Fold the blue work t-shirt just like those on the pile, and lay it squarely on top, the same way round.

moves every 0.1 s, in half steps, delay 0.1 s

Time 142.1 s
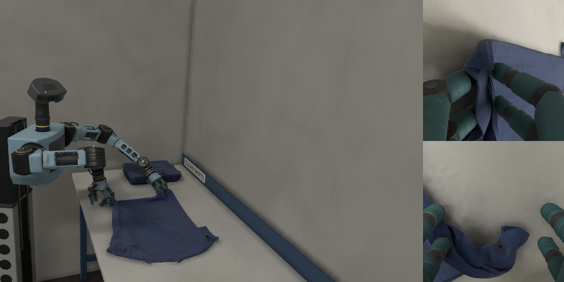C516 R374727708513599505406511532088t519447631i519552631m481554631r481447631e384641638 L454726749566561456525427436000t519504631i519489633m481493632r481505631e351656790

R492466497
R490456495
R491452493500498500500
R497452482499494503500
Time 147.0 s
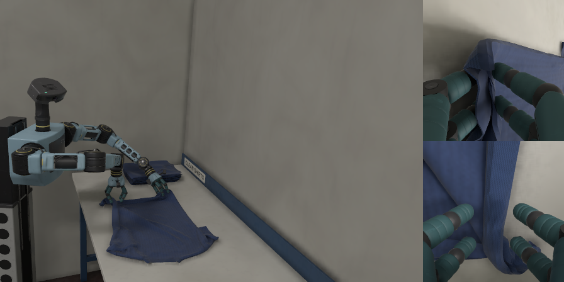C516 R393720704500600500407500463034t519475631i519525631m481524631r481474631e386642631 L453726749566561456525427436000t519504631i519489633m481493632r481505631e351656790

R500528504t500502500i500497500m500498500r500503500
R501528502
R501528502
R503528501m500502500
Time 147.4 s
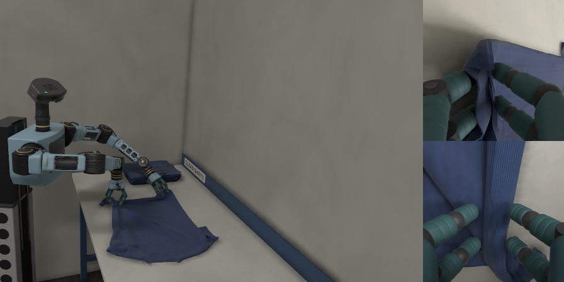C516 R394725705500600500407499463027t519478631i519521631m481521631r481479631e385645632 L453726749566561456525427436000t519504631i519489633m481493632r481505631e351656790

R501528504
R500528504
R501528504
hold
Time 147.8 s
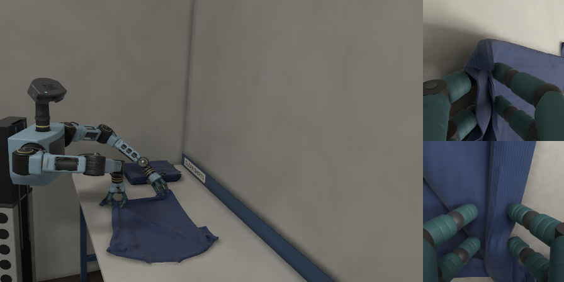C516 R394729706500600500407500463027t519478631i519521631m481522631r481478631e385648634 L453726749566561456525427436000t519504631i519489633m481493632r481505631e351656790

hold
R497502499
Ri500501500
R497500499
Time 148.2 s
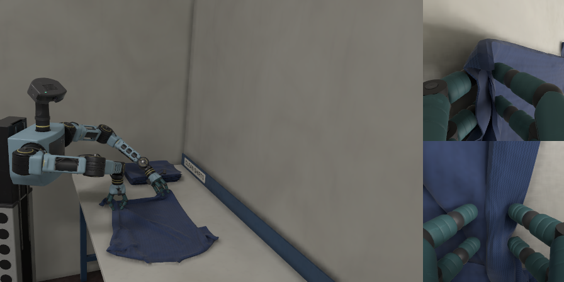C516 R394731706500600500407500463028t519478631i519522631m481522631r481478631e384649635 L453726749566561456525427436000t519504631i519489633m481493632r481505631e351656790

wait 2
Rt500506500i500495500m500495500r500505500
hold
Rt500506500i500495500m500495500r500505500
Rt500506500i500495500m500495500r500505500
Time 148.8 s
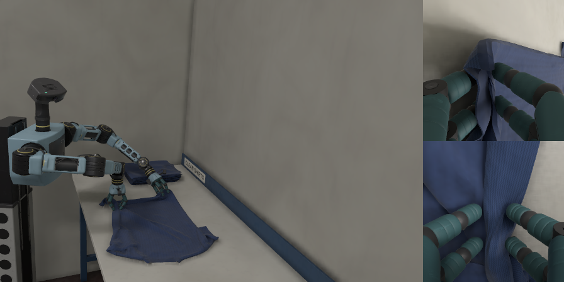C516 R394731706500600500407500463020t519483631i519519631m481518631r481482631e384649635 L453726749566561456525427436000t519504631i519489633m481493632r481505631e351656790

Rt500506500i500495500m500495500r500505500
Rt500506500i500495500m500495500r500505500
Rt500506500i500495500m500495500r500505500
Rt500506500i500495500m500495500r500505500
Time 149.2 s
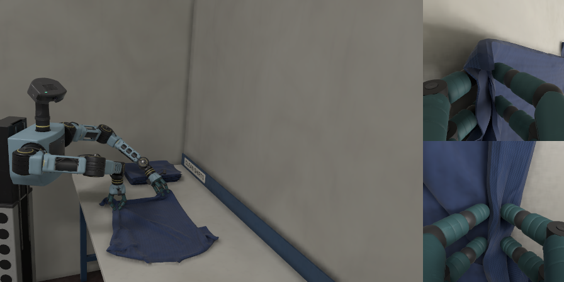C516 R394731706500600500407500463008t519490631i519513631m481514631r481487631e384649635 L453726749566561456525427436000t519504631i519489633m481493632r481505631e351656790

Rt500506500i500495500m500494500r500506500
Rt500506500i500495500m500494500r500506500
Rt500506499i500494499m500493499r500506499
Ri500493499m500492499r500507499
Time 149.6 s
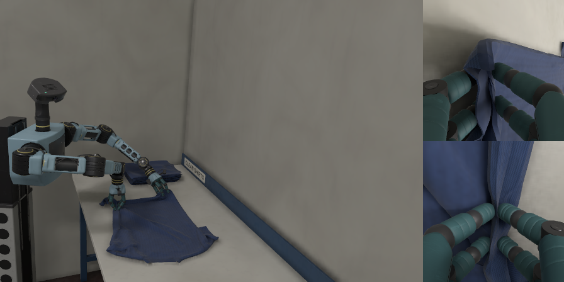C516 R394731706500600500407500463000t519494633i519511632m481511632r481491632e384649635 L453726749566561456525427436000t519504631i519489633m481493632r481505631e351656790

Rt500503499i500497499m500492499r500507499
Rt500503498m500496498r500507499
Rt500513494i500482492m500482491r500516492
Rt500523487i500468481m500468480r500530480
Rt500529481i500459471m500459469r500538470
Ri500459470
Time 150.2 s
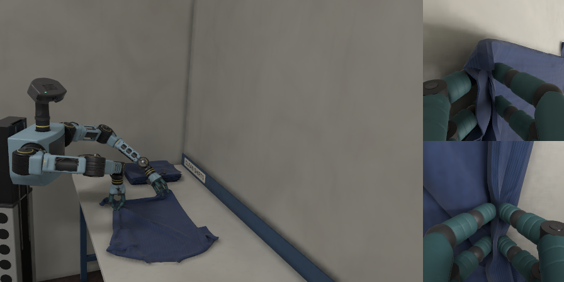C516 R394731706500600500407500463000t519495632i519511632m481510633r481494632e384649635 L453726749566561456525427436000t519504631i519489633m481493632r481505631e351656790

hold
hold
hold
hold
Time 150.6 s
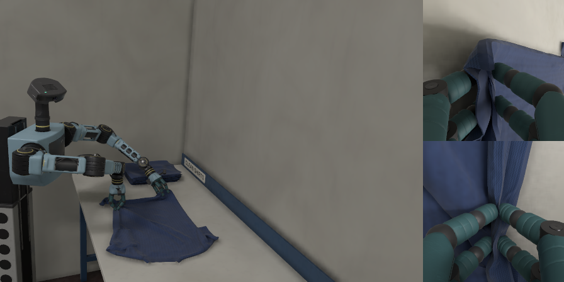C516 R394731706500600499407500463000t519497631i519511632m481509633r481494632e384649635 L453726749566561456525427436000t519504631i519489633m481493632r481505631e351656790

hold
hold
hold
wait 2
R494492496
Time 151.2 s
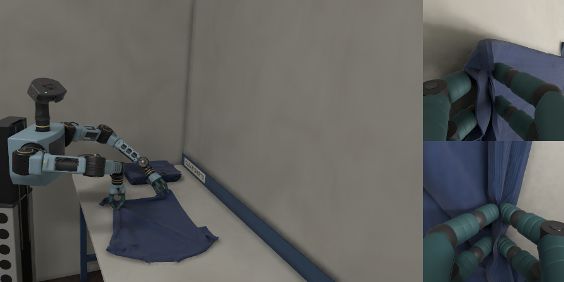C516 R394731706500600500407500463000t519498631i519511632m481509633r481494632e384649635 L453726749566561456525427436000t519504631i519489633m481493632r481505631e351656790

R491482495
R489474494
R486472493
R486472491500502500500
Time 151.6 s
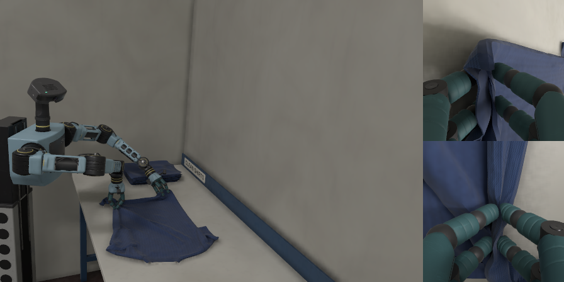C516 R393729705500600500407500463000t519498631i519511632m481509633r481494632e385648634 L453726749566561456525427436000t519504631i519489633m481493632r481505631e351657790

R486472491
R486470493
R486470493
R486470493
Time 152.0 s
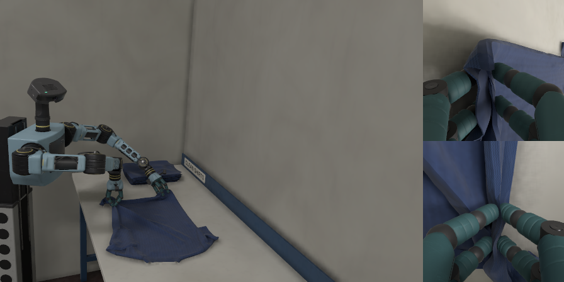C516 R391724704500600500407500464000t519498631i519511632m481509633r481494632e386645632 L453726749566561456525427436000t519504631i519489633m481493632r481505631e351656790

R486472491
R481476490
R474482489
R469486486
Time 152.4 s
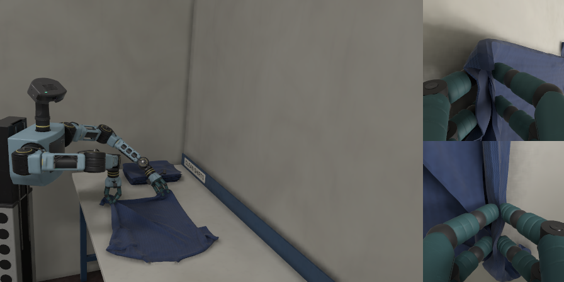C516 R389720703500600500407500464000t519498631i519511632m481509633r481494632e386642630 L453726749566561456525427436000t519504631i519489633m481493632r481505631e351656790

R466490485
R464490486
R464490486
R464490486
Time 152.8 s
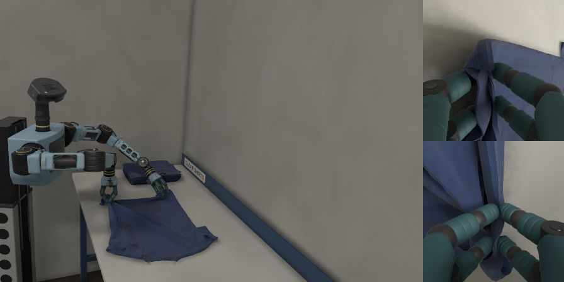C516 R384718701500600500407500464000t519498631i519511632m481509633r481494632e387641628 L453726749566561456525427436000t519504631i519489633m481493632r481505631e351657790

R467490487
R477492490
R486496493
hold
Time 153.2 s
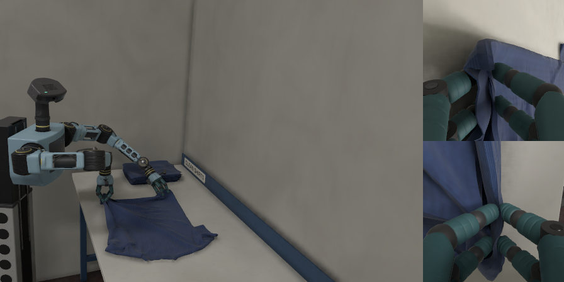C516 R380717700500600500407500464000t519498631i519511632m481509633r481494632e387639627 L453726749566561456525427436000t519504631i519489633m481493632r481505631e351657790

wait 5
R497498499
hold
R497506499
R497518497
R495528498
